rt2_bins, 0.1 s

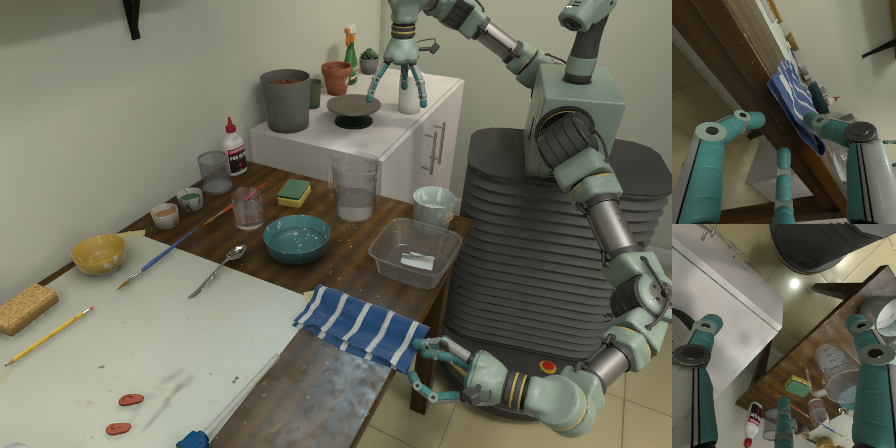R 450 46 243, 0 0 -100, 0 100 0, 142, tips 0 -82 147, 71 41 147, -71 41 147. L 272 689 -15, 96 -24 -12, 12 -2 99, 50, tips 0 33 147, 29 -17 146, -28 -17 147. Camera 246 1282 679, 25 -79 -57, -96 -29 -1

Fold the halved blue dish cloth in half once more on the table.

0 128 128 128 128 128 128 0 128 128 128 128 128 128 128 128 128 130 127 129 129 126 128 175 128 125 128 126 130 128 132 130 128
